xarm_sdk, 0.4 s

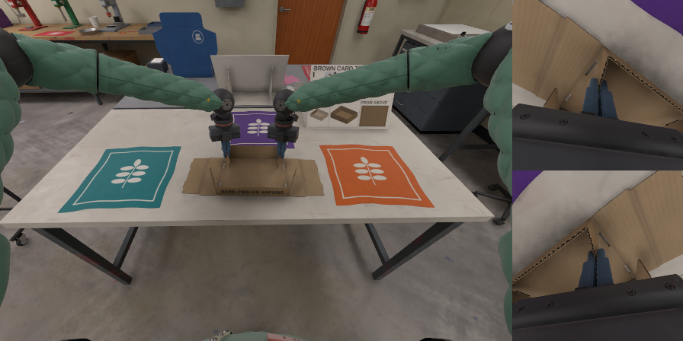R 757 -102 57, -20 1 -98, -39 -92 8, 2. L 761 120 57, -21 0 -98, 35 -93 -8, 2. Base. Head 0 45. Camera 147 0 587, 70 0 -71, 0 -100 0
right.set_servo_cartesian([756.8, -102.2, 56.8, 175.6, 11.0, -23.8])
right.set_gripper_position(14)
left.set_servo_cartesian([760.5, 119.7, 57.5, -175.4, 11.0, 21.7])
left.set_gripper_position(15)
base.move(0.0, 0.0, 0.0)
head.move(-0.1, 44.9)

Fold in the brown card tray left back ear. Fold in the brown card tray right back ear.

right.set_servo_cartesian([749.2, -116.4, 53.8, 179.1, 7.6, -7.3])
right.set_gripper_position(0)
left.set_servo_cartesian([754.1, 133.4, 55.3, -179.1, 7.7, 5.6])
left.set_gripper_position(0)
base.move(0.1, -0.1, 0.0)
head.move(-0.1, 44.8)
